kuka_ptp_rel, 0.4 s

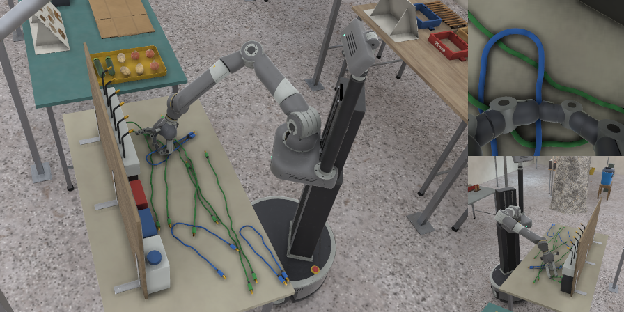R joints 49 70 63 100 116 -45 -88, 703 22 813, 31 24 -92, 79 -60 12, 0, tips 0 -18 156, 30 122 160, 0 0 158, -30 110 168. Torso joints 741. Base. Camera 231 1498 2454, 5 -68 -73, -98 -17 9

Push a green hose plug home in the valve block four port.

PTP_REL {A1 0.53, A2 -1.19, A3 1.21, A4 0.25, A5 1.92, A6 -1.22, A7 -0.36}
SET_index({index_x 0.0, index_y -6.9, index_z 5.0})
SET_ring({ring_x 0.0, ring_y -9.2, ring_z 5.4})
